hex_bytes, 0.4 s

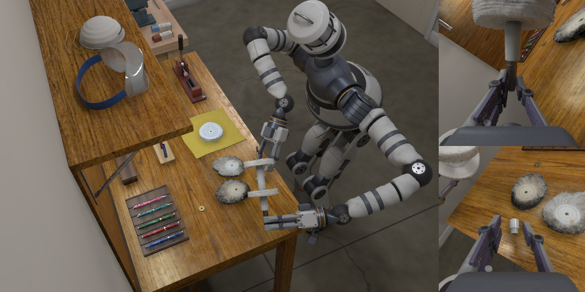R 86 1190 974, -35 69 -63, -73 22 64, 40. L 85 1179 721, -100 4 -7, -1 79 61, 14. Camera 2057, -5 74 67, 100 6 0

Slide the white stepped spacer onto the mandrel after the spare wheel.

77382E97B7EB805811B2E800800800800800800FFF
